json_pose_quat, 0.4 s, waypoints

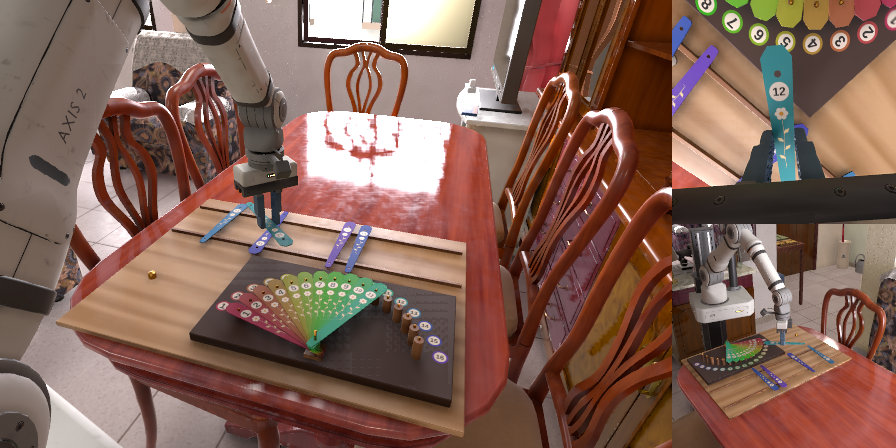R 613 206 105, 1 1 -100, -90 44 0, 20. Base. Camera 76 -258 513, 75 43 -51, 51 -86 3
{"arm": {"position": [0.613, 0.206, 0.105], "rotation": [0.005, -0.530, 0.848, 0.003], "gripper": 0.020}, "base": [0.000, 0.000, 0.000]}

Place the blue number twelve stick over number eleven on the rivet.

{"arm": {"position": [0.577, 0.099, 0.105], "rotation": [0.001, -0.788, 0.616, 0.000], "gripper": 0.016}}
